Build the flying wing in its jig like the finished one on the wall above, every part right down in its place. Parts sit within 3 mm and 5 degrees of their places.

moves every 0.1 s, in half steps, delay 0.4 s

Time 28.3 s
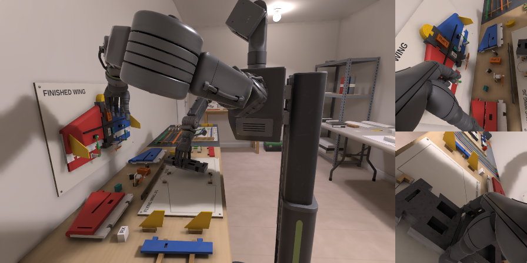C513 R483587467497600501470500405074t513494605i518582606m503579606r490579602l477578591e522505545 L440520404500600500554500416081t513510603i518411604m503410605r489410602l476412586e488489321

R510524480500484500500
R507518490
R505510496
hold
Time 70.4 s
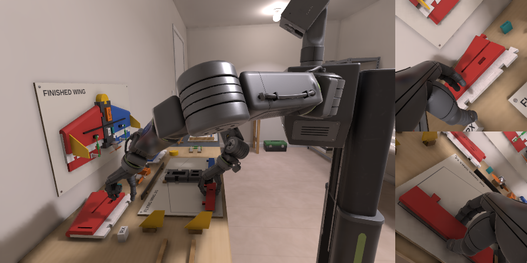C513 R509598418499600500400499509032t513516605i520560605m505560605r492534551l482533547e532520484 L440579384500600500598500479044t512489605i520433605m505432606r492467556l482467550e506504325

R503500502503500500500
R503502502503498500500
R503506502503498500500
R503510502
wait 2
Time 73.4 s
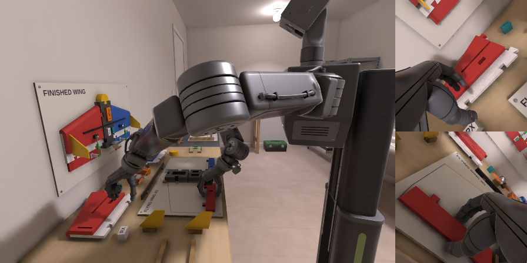C513 R509599419500600502400500508043t513511605i520567605m505567606r492534555l482533549e532521484 L440579384500600500598500479044t512489605i520433605m505432606r492467556l482467550e506504325

R479466572500506500500
R477476580500506500500
R476482585500508500500
R476484589500508500500e531474568
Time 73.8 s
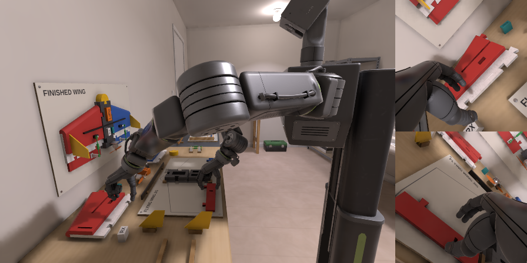C513 R508592423500600502400500510043t513511605i520567605m505567606r492534555l482533549e532516487 L440579384500600500598500479044t512489605i520433605m505432606r492467556l482467550e506504325

R474486595500508500500e534470565
R467486608500510500500e540468570
R464486621500512500500e549472574
R460484630500512500500e555470576
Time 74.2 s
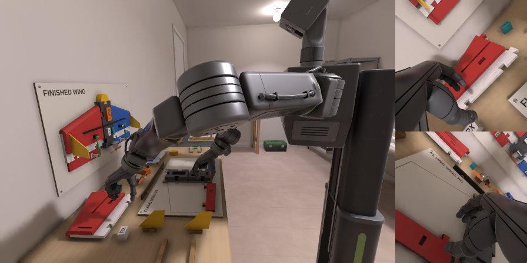C513 R504588435500600501401500513043t513511605i520567605m505567606r492534555l482533549e535511498 L440579384500600500598500479044t512489605i520433605m505432606r492467556l482467550e506504325

R460482633500512500500e557472570
R462482634500512500500e556472562
R462482634500512500500
R459482634499512502500
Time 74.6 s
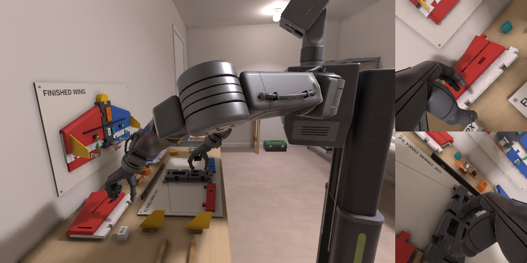C513 R498586453501600501402500519043t513511605i520567605m505567606r492534555l482533549e542506510 L440579384500600500598500479044t512489605i520433605m505432606r492467556l482467550e506504325

R459482634499512502500
R461484636500512500500e548504539
R462484631500512500500
R463484622500510500500
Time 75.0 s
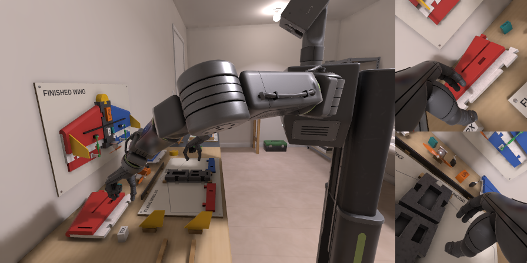C513 R491583475501600501403501526043t513511605i520567605m505567606r492534555l482533550e551501521 L440579384500600500598500479044t512489605i520433605m505432606r492467556l482467550e506504325

R468484609500510503500
R476488585500508503500
R486492559
R492494534
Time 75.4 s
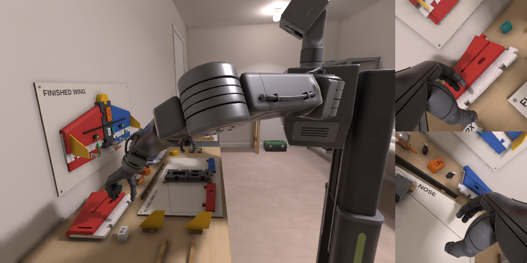C513 R484581497501600500405501532043t513511605i520567605m505567606r492534555l482533550e560501528 L440579385500600500598500479044t512489605i520433605m505432606r492467556l482467550e506504324

hold
R499498504500502500500
hold
hold
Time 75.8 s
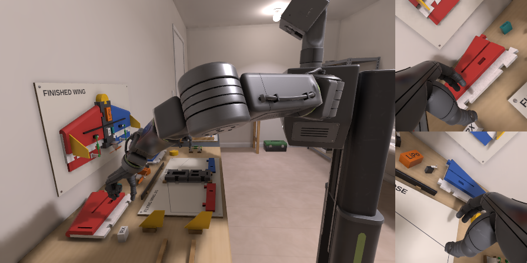C513 R479579511500600500407500536043t513511605i520567605m505567606r492534555l482533550e563501531 L440579385500600500598500479044t512489605i520433605m505432606r492466556l482467550e506504324

hold
hold
hold
R504498498
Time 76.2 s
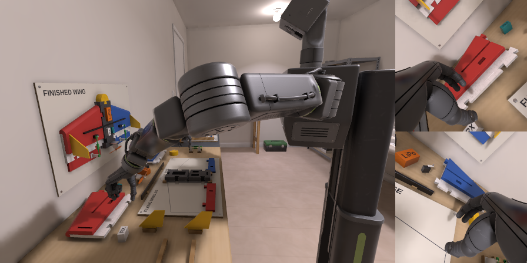C513 R479579512500600500407500537043t513511605i520567605m505567606r492534555l482533550e563501531 L440579385500600500598500479044t512489605i520433605m505432606r492467556l482467550e506504324

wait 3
R503500500 B503497505
B511490518
B523479536
B534471551
B540466560
B540466560
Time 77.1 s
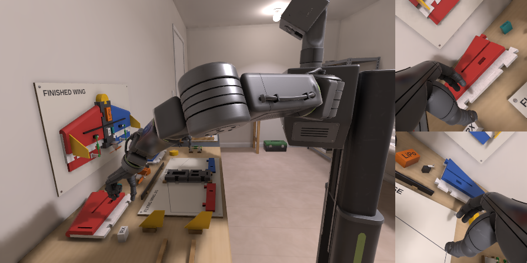C513 R479579512500600500407500536043t513511605i520567605m505567606r492534555l482533550e563501531 L440579384500600500598500479044t512489605i520433605m505432606r492467556l482467550e506504324

B535470554
B526478541
B513488522
R509492492502500501500
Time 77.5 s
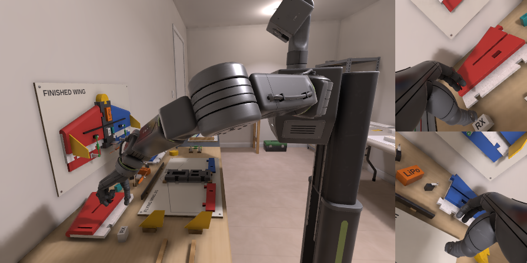C513 R457579509500600500403500523043t513511605i520567605m505567606r492534555l482533550e538501538 L437579377500600500600500492044t512489605i520433605m505432606r492467556l482467550e510505327

hold
hold
R499502502
hold
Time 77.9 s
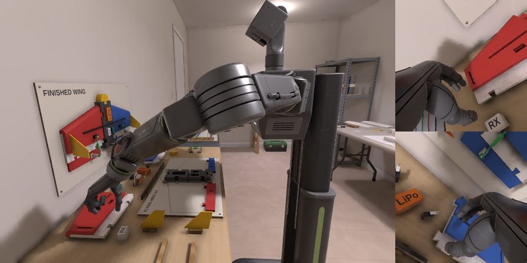C513 R438580503501600500401501511043t513511605i520567605m505567606r492534555l482533550e515501543 L434580370501600500600499505044t512489605i520433605m505432606r492467556l482467550e514504328

hold
hold
hold
hold
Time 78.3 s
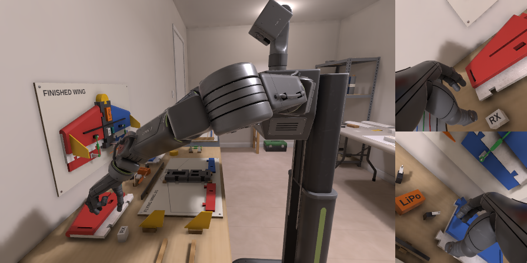C513 R440579502500600500401500511043t513511605i520567605m505567606r492534555l482533550e516501542 L435579369500600500600500505044t512489605i520433605m505432606r492467556l482467550e514504328

hold
hold
hold
Lt500506500i500492499m500497500r500500501
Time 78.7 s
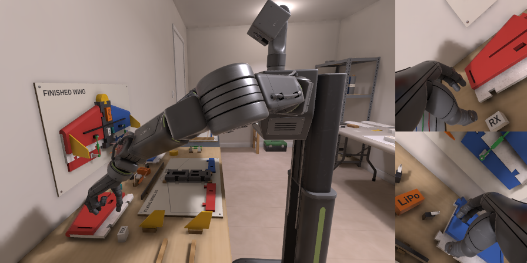C513 R439579503500600500401500511043t513511605i520567605m505567606r492534555l482533550e516501543 L435579370500600500600500505044t512489605i520433605m505432606r492467556l482467550e514504328

Lt500520498i499477495m500485498r499498515l501502505
Lt499533492i498465489m499471493r497476537l499493527
Lt499535486i498467487m499464488r495442538l495462538
Lt500525486i498477488r498427518l491431519
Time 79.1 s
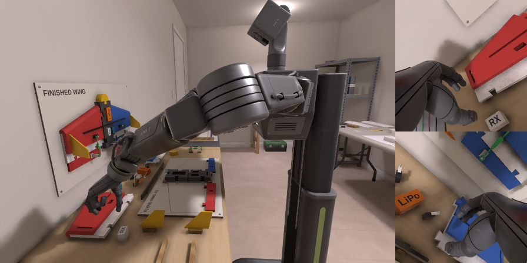C513 R439579503500600500401500511043t513511605i520567605m505567606r492534555l482533550e516501543 L435579370501600500600499505044t512489605i520433605m505432606r492466556l482467550e514504328

Lt501513490m499486493r500443497l491436498
Lm499493495l496463484
Lt501502497i500499499r501490494l500488489
L500498503
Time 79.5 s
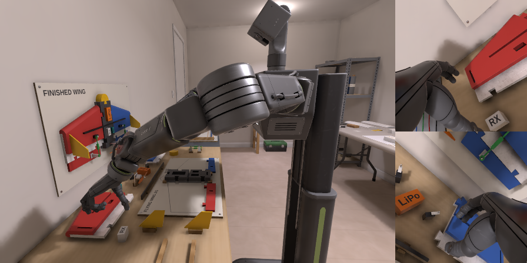C513 R439579503500600500401500511043t513511605i520567605m505567606r492534555l482533550e516501543 L435579370500600500600500505081t512518600i519401597m504406600r489448591l481462576e514504328

L490504513
L477510528500500497500l499497496
L456520552499500494500
L438526573500500493500
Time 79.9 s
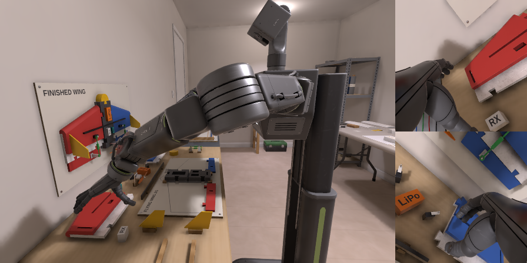C513 R439579503500600500401500511043t513511605i520567605m505567606r492534555l482533550e516501543 L435579370500600500600500505081t513531589i517390590m503391592r489391589l474400576e514504328

L423534590502500491500l500498498
L416536595502500491500
L420534593502500491500
L430528583500500493500
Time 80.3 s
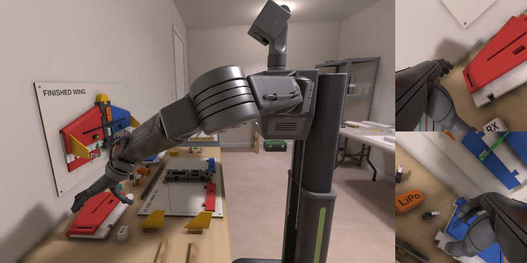C513 R439579503500600500401500511043t513511605i520567605m505567606r492534555l482533550e516501543 L431581373502600500600498505081t513531589i518390590m503390591r489389588l474396572e509505333

L449522564
L466516545e476524575
L482508524500500500500
hold
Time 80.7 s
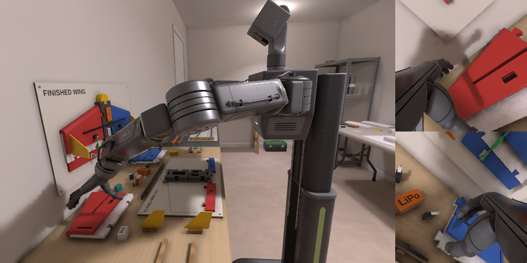C513 R439579503500600500401500511043t513511605i520567605m505567606r492534555l482533550e516501543 L418587388508600500600492505081t513531589i518390590m503390591r489389588l474395570e496510350

hold
hold
hold
L502510497
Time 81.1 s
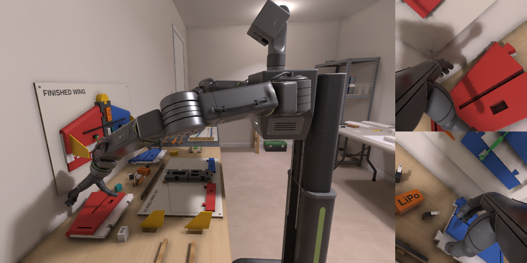C513 R439579503500600500401500511043t513511605i520567605m505567606r492534555l482533550e516501543 L411590397511599500599489504081t513531589i518390590m503390591r489389588l474395569e491515364

L502524497502502501500
L502536497
L503542500
L503540500
L504536501
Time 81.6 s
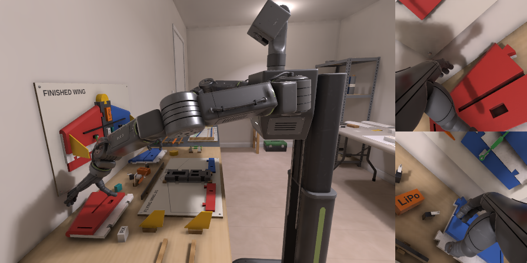C513 R439579503500600500401500511043t513511605i520567605m505567606r492534555l482533550e516501543 L410591397511599500599489505081t513531589i518390590m503390591r489389588l474395569e491515365

hold
hold
L503502500
hold
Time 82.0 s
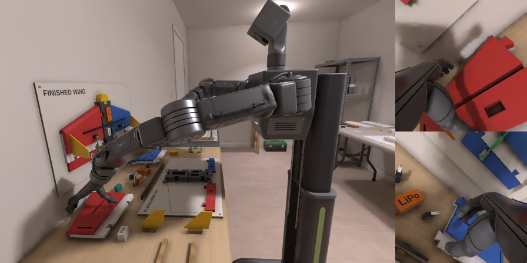C513 R439579503500600500401500511043t513511605i520567605m505567606r492534555l482533550e516501543 L410597397510599501599489504081t513531589i518390590m503390591r489389588l474395569e491520367

hold
hold
L506498499t499495505i500506505m500505504r500506505l501504505
L507496500499498502500t499490509i500512509m500511509r500511509l502509509
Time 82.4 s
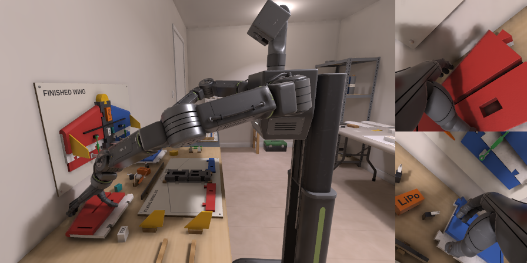C513 R439579503500600500401500511043t513511605i520567605m505567606r492534555l482533550e516501543 L410600397510599501599490504081t513531589i518390590m503390591r489389588l474395569e491522368

Lt500489509i500513509m500512509r500512509l502509510
Lt500496504i500499499m500498498r500504503l501503503
L503500500t501499499i500499498m500495495
L503500500500500500500
Lt500495502i500505502m500502501r500503502l500502501
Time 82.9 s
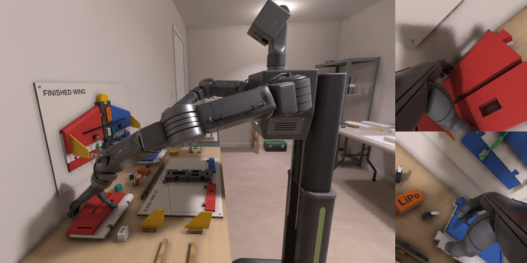C513 R439579503500600500401500511043t513511605i520567605m505567606r492534555l482533550e516501543 L410600397510599501599490504081t513528592i518395594m503394595r489394592l475398574e491522368

L503496500i500504503
hold
L503494500
Lt500498501i500504502r500502501
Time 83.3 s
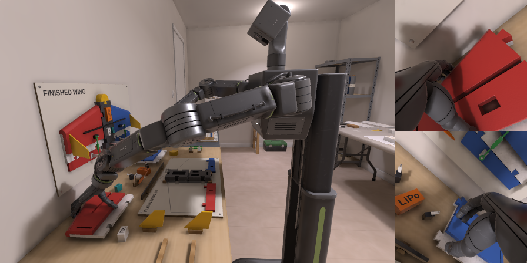C513 R439579503500600500401500511043t513511605i520567605m505567606r492534555l482533550e516501543 L410600397510600500599490504081t513527593i518396594m503394594r489398595l476403579e491522368

L503494500t500498501i500504502m500501501
Lt500496502i500505503m500502502r500502501l499499499
Lt500496502i500506503m500503502r500503501l499500500
Lt500495503i500507504m500503502
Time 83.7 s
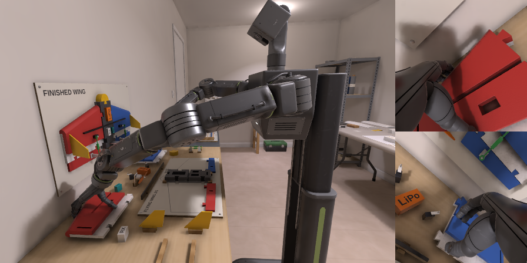C513 R439579503500600500401500511043t513511605i520567605m505567606r492534555l482533550e516501543 L410600397510599501599490504081t513524595i518397595m503397596r489401597l477406582e491521368

Lt500494503i500508504m500503501
Lt499493503i500508504m500503501l500499499
Lt499491504i500509504m500504502
Lt499491504r500503501l500500499
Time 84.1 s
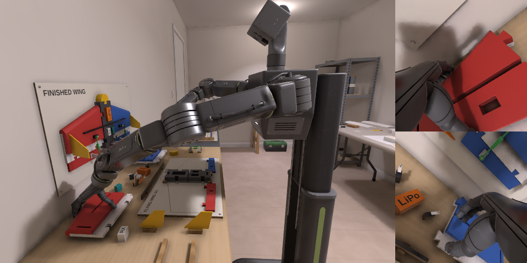C513 R439579503500600500401500511043t513511605i520567605m505567606r492534555l482533550e516501543 L410599397510600501599490504081t513522596i518398596m503399598r489402598l477408582e491521367

Lt500490504i499510505m500504502
L506498499t500489505i499511505m500505502l499499499
Lt500487505l499499499
Lt500485505i500511505m500505502r501502501l499499500
Li500511505m500505502r501500500
Lt500488504i500510504l500499500
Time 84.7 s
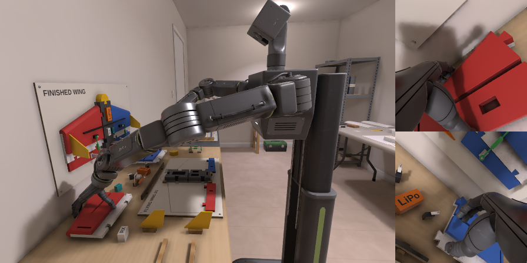C513 R439579503500600500401500511043t513511605i520567605m505567606r492534555l482533550e516501543 L410599397510600501599490504081t512520598i518401598m503402600r489404598l477410584e491521367

Lt500492503i500507503m500503501r500500501
Lt500495502i500506502r500499500
Lt500497501i500504502m500501501
L501500498r500501500
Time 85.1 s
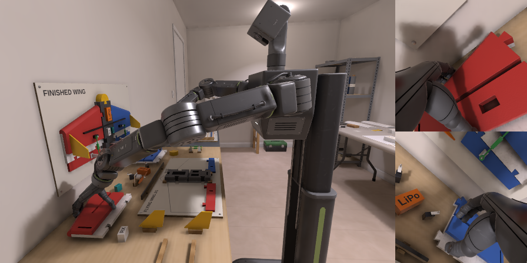C513 R439579503500600500401500511043t513511605i520567605m505567606r492534555l482533550e516501543 L410599397510600501599490504081t513518599i518402600m503404601r490405599l476410584e491521367

L501500498500500497500r499500500
Li499505502
Lr500499500
L503500500500500500500
Lm500500499
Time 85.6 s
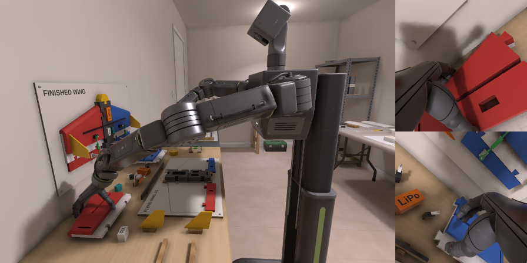C513 R439579503500600500401500511043t513511605i520567605m505567606r492534555l482533550e516501543 L410599397510600501599490504081t513517600i518403600m503404602r490404599l477412585e491521367

Lr500501500
hold
L503498500t500498501
L503496500m500499500r500499500
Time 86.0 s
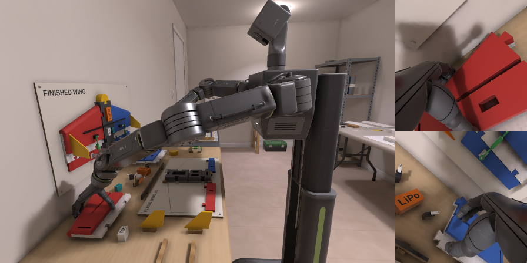C513 R439579503500600500401500511043t513511605i520567605m505567606r492534555l482533550e516501543 L410599397511599500599489504081t513517600i518403600m503405602r490404599l477412585e491521368

hold
L503492500t499499500i500503501
L503482500r500501500
L504472501
L506462499t500497501i500505502m500502501l500501500
L508456499
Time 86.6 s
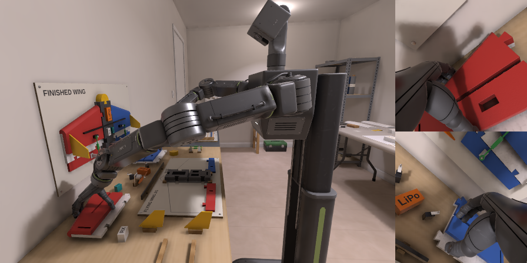C513 R439579503500600500401500511043t513511605i520567605m505567606r492534555l482533550e516501543 L410599397511599500599489504081t513517600i517404600m503404601r490404599l477412585e491521368

L514442501e501458478
L525430506e507446468
L548422513502500501500e509438454
Re497504498 L572426521e519436444
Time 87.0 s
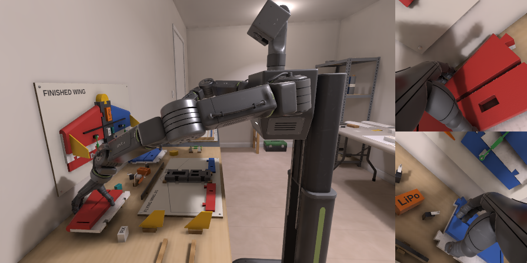C513 R439579503500600500401500511043t513511605i520567605m505567606r492534555l482533550e516501543 L410595397511599500599489504081t512516600i518404600m503404602r490405599l477413586e491519366

L594442528502500501500
L606460535503500502500
L614480538
L616492539504502501500e522486461
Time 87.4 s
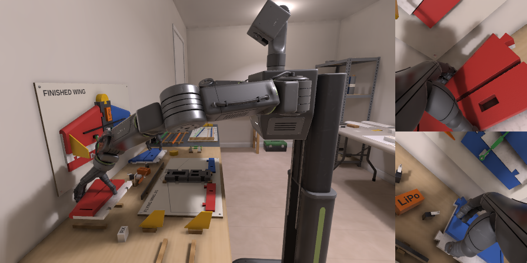C513 R439579503500600500401500511043t513511605i520567605m505567606r492534555l482533550e516501543 L413586398510599501599490504081t513516600i518404600m503405602r490405599l477415587e492511360

L617498540e517492470
L617502540504502501500e513496480
L617502540503500502500e509500484
L617504540503500502500e506502489
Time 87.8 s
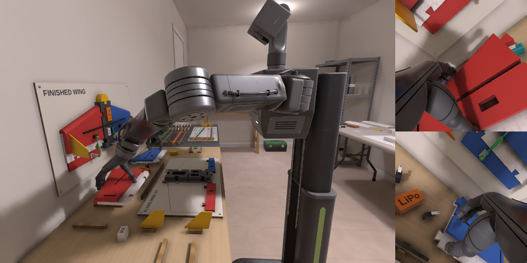C513 R439579503500600500401500511043t513511605i520567605m505567606r492534555l482533550e516501543 L431578404508600502600492504081t513516600i518404600m503405602r490405599l477415587e496503351

L616504539e500510500
L616504539503500500500e498514503
L613508540504500501500e493514510
L608514539
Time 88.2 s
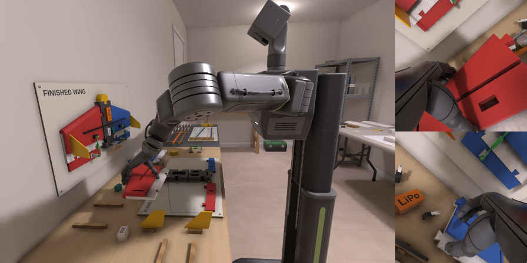C513 R439579503500600500401500511043t513511605i520567605m505567606r492534555l482533550e516502543 L450578410506600504600494504081t513516600i518405600m503405602r490405599l477414587e499502346

L602526537503502502500
L593536532e478528539
L574546525e478524543
L552552517502500501500e481526538
